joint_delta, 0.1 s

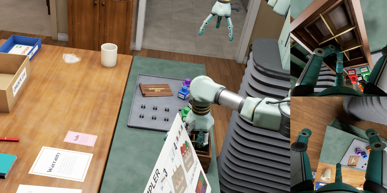R joints 99 43 -82 127 -117 120 134, 380 -173 1021, 0 0 -100, 0 100 0, 142, tips 0 -82 147, 71 41 147, -71 41 147. L joints 52 78 -61 108 -127 107 3, 361 451 848, -11 -6 -99, 98 16 -12, 67, tips 0 112 126, 6 1 142, -7 0 143. Torso joints 344. Base. Camera 394 1377 1635, 15 -81 -56, -96 -25 10

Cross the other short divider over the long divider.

L494500499500500491505503t500500501i486503492m516502491 B500500500
